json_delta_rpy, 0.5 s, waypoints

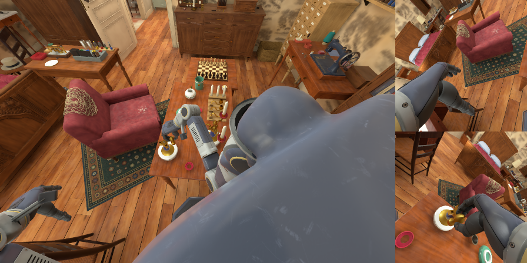R 442 -205 229, 0 0 -100, 70 71 0, 18, tips 15 29 124, 25 62 125, 6 62 125, -10 43 56, -22 42 51. L 421 240 385, 0 0 -100, -100 0 0, 96, tips 15 12 123, 21 -106 124, 4 -106 125, -13 -107 122, -28 -104 102. Base. Head -45 57. Camera 82 -49 872, 38 -38 -84, -71 -71 0

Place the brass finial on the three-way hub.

{"right": {"position": {"x": 38.9, "y": 24.8, "z": 25.0}, "rotation": {"roll": 0.4, "pitch": 0.3, "yaw": 20.4}, "grip": 0.04, "thumb": {"thumb_x": 2.9, "thumb_y": 26.3, "thumb_z": -9.8}, "index": {"index_x": -2.9, "index_y": -14.5, "index_z": -5.1}, "middle": {"middle_x": -0.3, "middle_y": -12.2, "middle_z": -5.2}, "ring": {"ring_x": -0.1, "ring_y": 0.3, "ring_z": -0.1}, "little": {"little_x": 0.7, "little_y": -0.9, "little_z": 0.6}}, "left": {"position": {"x": -0.4, "y": 0.6, "z": 0.1}}, "base": {"forward": -0.1, "left": 0.0, "turn_left": 0.0}}
